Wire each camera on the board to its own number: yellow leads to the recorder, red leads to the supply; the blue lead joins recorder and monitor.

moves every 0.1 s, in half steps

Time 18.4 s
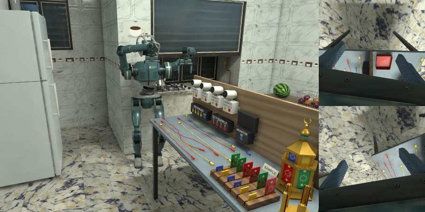C517 R485566758500600500599500516110e416523784 L563575790500600501599500516110e590529860

hold
R500494500 L500494500
R500482500e500482500 L500482500e500482500
R500464500e500464500 L500464500e500464500
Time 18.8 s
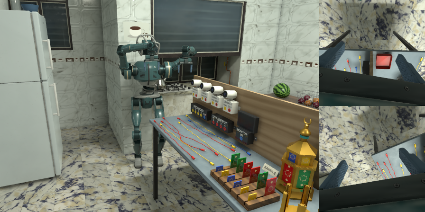C517 R485563758500600500599500516110e416522784 L563572790500600501599500516110e590528860

R500452500e500454500 L500452500e500454500
R500450500e502456501 L500450500e498454499
R500452500e502456501 L500452500e497456501
R500460500e500460500 L500460500e500460500
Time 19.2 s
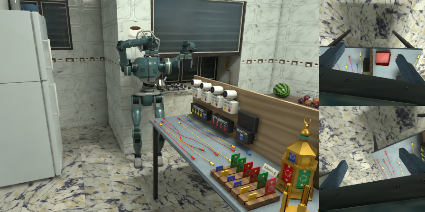C517 R485552758500600500599500516110e416512785 L563561790500600501599499516110e589518860

R500476500e497464496 L500476500e504466500
hold
hold
hold
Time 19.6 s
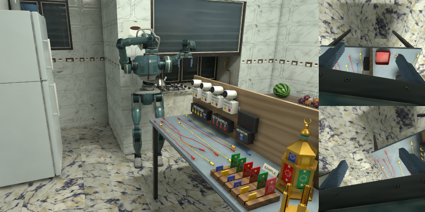C517 R485551758500600500599500516110e416508784 L563560790500600501599499516110e590514860

hold
hold
E493503
E471511
E440523
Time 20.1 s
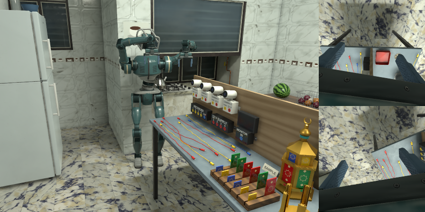C517 R485551758500600500599500516110e416508784 L563559790500600501599500516110e590514860

E414533
E405536
E418531
E448520
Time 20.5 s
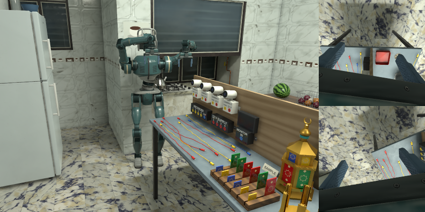C517 R485551758500600500599500516110e416508784 L563559790500600501599499516110e590514860

hold
hold
hold
hold
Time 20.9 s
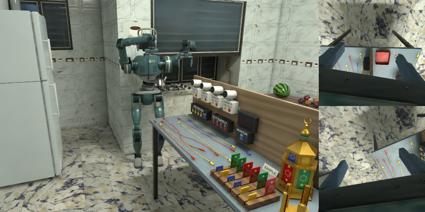C517 R485551758500600500599500516110e416508784 L563559790500600501599499516110e590514860

hold
hold
R492498490504500494500 L514508497496502498500
R479498475507500484494 L534518493490504496492
R460500454513500469500 L559536483482510493500
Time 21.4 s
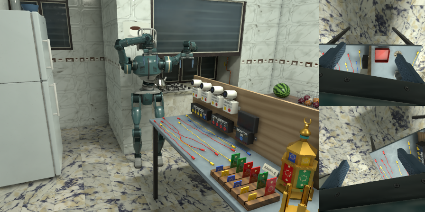C517 R482550754508600504598492516104e412509783 L568562789502600495599498513103e592516861

R441504438516500459494 L579554477474516489486
R427510429518502451500 L581566471467522487500
R419516427514506447495e387572489 L572568463463530488491
R413522428510510448500e388574505 L542556454463536488500
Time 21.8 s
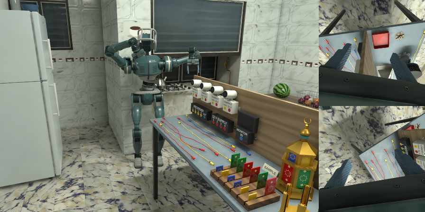C517 R466553739543589514589455510093e390523778 L585576782506595470600492496084e603540868

R409524432506514448493e393578515 L510538450463540488491
R405526436502520448500e395580526 L480514445465542487500
R403528442498526450493e402578538 L457492442467542487492
R408526452496530454500e412570548 L440466447467542487500
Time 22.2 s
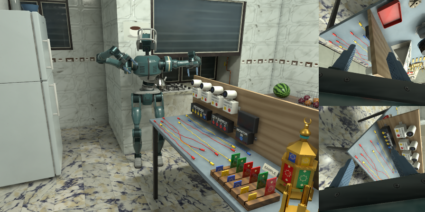C517 R446559726575566505566425497079e368539783 L579577771501584446593479469068e606556866

R412524456496532456492e422566555 L426444451469542487492
R422516461494536458500e434556557 L418426459471544487500
R429512467496538460492e441550565 L413416468473544483493
R443502474498540462500 L413412476473542477500
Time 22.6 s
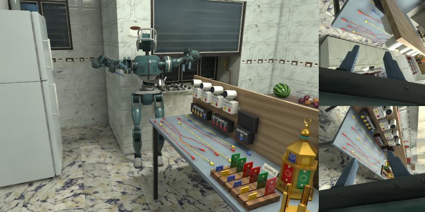C517 R430563718589540480538409486063e353552796 L562562762491572431575460448053e602538866

R457492480500540462492 L415414480475540473492
R475484485504538460500 L423422481479536469500
R493476488508536460492 L431428481480532463496
R512470495514534459500 L437436477480528457500
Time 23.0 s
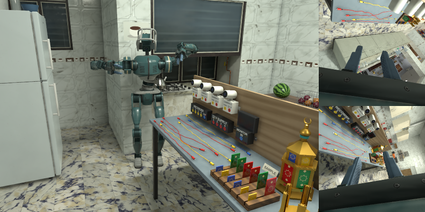C517 R426558715588515455504403475047e346558807 L545545758489563423546435440040e595521863

R530466503520530457493 L445446472482522455500
R547468512524524457500 L457456466486518453500
R559468518528518457500 L466468459488512450500
R563470519532516457500 L480480451490508448500e450454452
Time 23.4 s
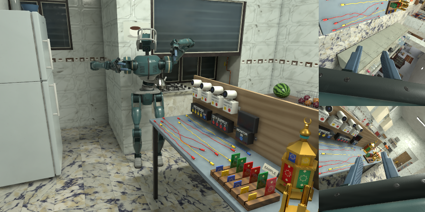C517 R436551718581498442469414459040e345559809 L536537750502557418511418443040e583506857

R559474520534516459500 L494492446494502448500e463474436
R551478516534516461500 L510504442496498448500e471486427
R542482510536518462500e513490475 L518508441498498446500e473492427
R534486505537520464500e515492471 L518508445502500446500e477502431
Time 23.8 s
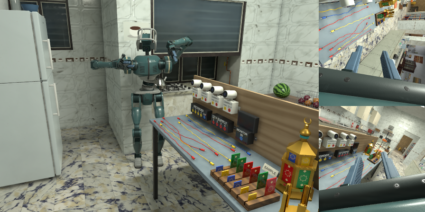C517 R447547721571492430441441446040e347557805 L538538738523551417478419445040e575501842

R526492497539522466500e519486467 L514508451504504448500e483510437
R517492487539526468500 L510504458508508448500e493520440
R511496482539530472500 L507500466510512450500e504526444
R507498476537532476500 L503498470514516449500e508530452
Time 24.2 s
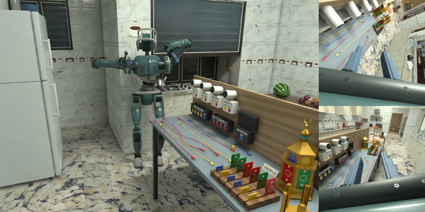C517 R450546719554500416419472448040e351553797 L539539729535544418446438443040e573505829

R503498470537536480500 L499494474516520451500e506528460
R501494466537538484500 L495492478518522455500e505524468
R501488468538540488500 L491488482520524457500e503520476
R501478474538540492500 L485488487520528459500e501516482
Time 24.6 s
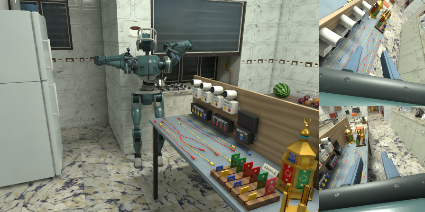C517 R450544712530520407405494468040e362544787 L538537724536544418420468449040e574510821

R503468480538540496500 L480486491522532461500e501512488
R510458492538538498500 L478484495521532465500e502506492
R518454503536534500500 L476484499519530471500e502502496
R518462511528524501500 L480488501515524479500e500502498
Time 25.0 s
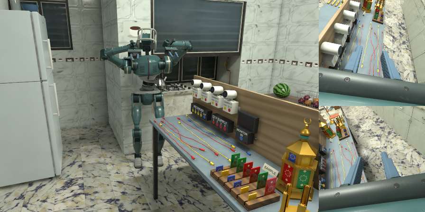C517 R453535710506545411400500493040e378530780 L533533724528548417406496466040e574512819

R512474511518516501500 L486492503509516488500
R504486506508508500500 L492496500504508494500
hold
L500500500
hold
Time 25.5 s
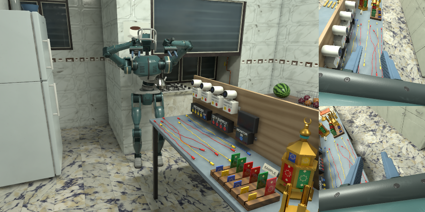C517 R454532712501550413400500498040e384525779 L532533724526550417404501471040e574512819

hold
hold
L512502503498502492500
L530508511497504482500
L559518524499508470500
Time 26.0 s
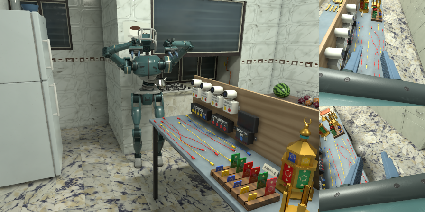C517 R454533711501550413400500498040e384525779 L535533725527547416404506472040e576512821

L582530537502512458500e560528551
L596542552504514456500e575544565
L599550562508516460500e577556579
L591558572511516470500e576570591
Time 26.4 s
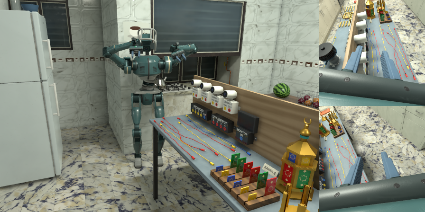C517 R454533711502550413400500498040e384525779 L554541735532540414408536483040e591521835

L579564579511516480500e572592597
L562570585510522496500
L542568582507526512500
L511542560499528530500
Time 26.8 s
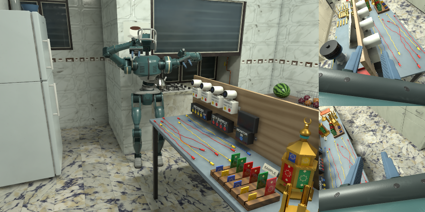C517 R454533712502550413400500498040e384526779 L568555753520544412409541500040e605546857

L485512531494528542500
L470480503490528548500
L466458489488528549500
L463446482488528549500
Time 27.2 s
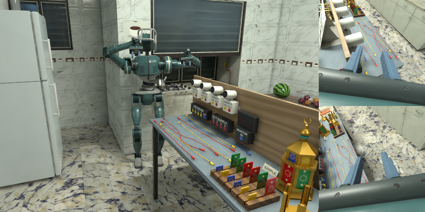C517 R454533711501550413400500498040e384525779 L563553756487539409402510519040e606560866

L457438476490530548500
L449434466494532546500
L440432459500532544500
L438440455510528536500e490424444
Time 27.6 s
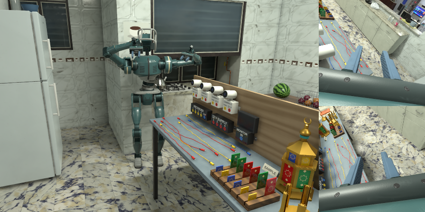C517 R454533712501550413400500498040e384525779 L552539749455525414411478540040e606551861

L438450453517522527500e485434427
L436458449525518521500e480448411
L433470441539508514500e464432401
L439480435550496504500e446412404
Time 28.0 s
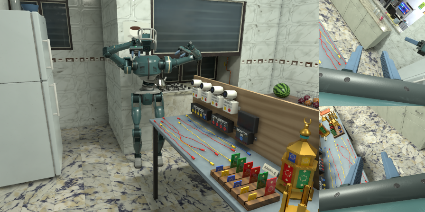C517 R454533712501550413400500498040e384525779 L538530737440532427422455544040e601536843

L451488442550482494500
L466494455543470486500
L479494469535462478500
L487492477525458473500
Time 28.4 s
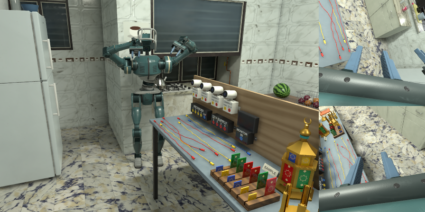C517 R454533711501550413400500499040e384525779 L530528727458561432413453512040e585516829

L493490484513454469500e429438483
L502490490501454466500e449468478
L508496492490458462500e476502463
L514504493482466463500e498528454
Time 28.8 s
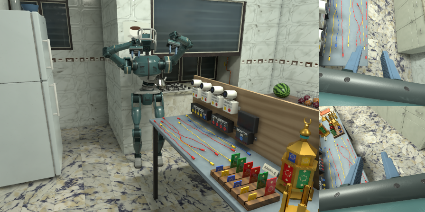C517 R454532712501550413400500498040e384525779 L529527724498568427405477481040e574509823

L518514493476474461500e505528466
L516524497474482463500e503518482
L506526502481492471500e504510494
L502524502489500482500
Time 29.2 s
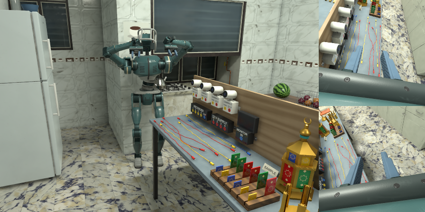C517 R454533712501550413400500498040e384525779 L532531724524552418405497470040e575513819

L502514500496502492500
hold
hold
L510498500498502494500
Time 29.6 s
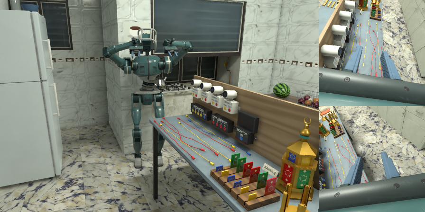C517 R454533712501550413400500498040e384525779 L532533724525550417404500471040e575514819

L524498501493506484500
L544500506487514473500
L561506513484520463500
L573520531488526458500e577548565
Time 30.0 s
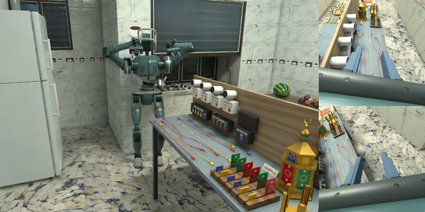C517 R454533711502550413400500498040e384525779 L541533725525538411403516479040e583517825

L578534549494532458500e588570584
L575550567499534468500e589590604
L565562579501534482500e577610615
L546560582500534504500e561628618
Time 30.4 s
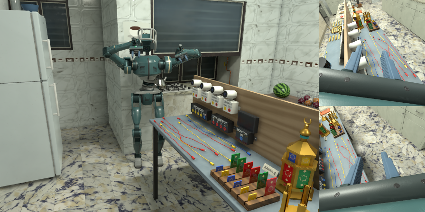C517 R454533712502550413400500498040e384525779 L556543738510530405407538502040e601535846

L527554579499534524500
L504528558498530538500
L487504533496526548500
L480484509496524552500
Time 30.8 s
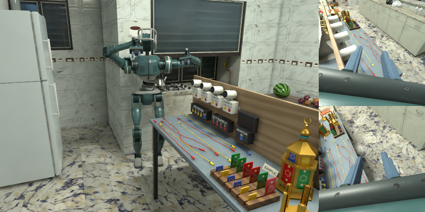C517 R454532712502550413400500498040e384525779 L558549751481527405404514523040e606558864

L480474493498524552500
L475468477502524552500
L468466461508522550500
L459468442518520545500
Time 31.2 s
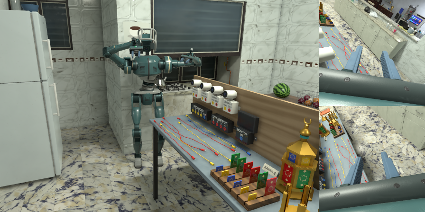C517 R454533712501550413400500498040e384525779 L553543747457516411411477539040e606555862

L451472424530520541500
L448478414541512528500
L448484416551502518500
L449488428554490506500
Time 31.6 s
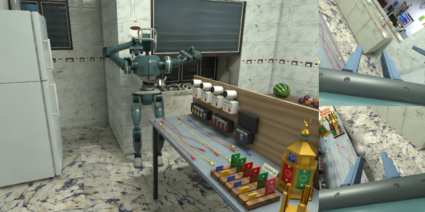C517 R454533711501550413400500498040e384525779 L542538730445529422422447535040e600536842

L451488442552480494500
L456482458543472482500e413396442
L461478474533466473500e412410454
L472476489521462465500e421430469
